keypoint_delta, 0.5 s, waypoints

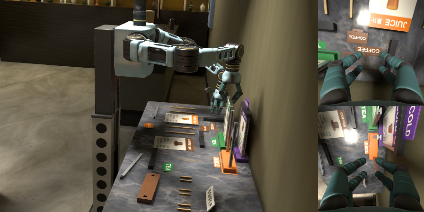R 346 463 1432, 4 100 0, 99 -4 -13, 20, tips 18 -18 131, 19 18 131, -19 18 131, -19 -18 131. L 373 677 1865, -14 99 2, -1 -2 100, 37, tips 18 27 131, 19 -27 131, -19 -27 131, -19 27 131. Base. Camera 782, 2 34 94, 100 -5 0

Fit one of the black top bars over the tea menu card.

R500500500504499500495500502t500501500i500500500m500500500r500500500 L526500578539503499525500490t500500500i500500500m500500500r500500500
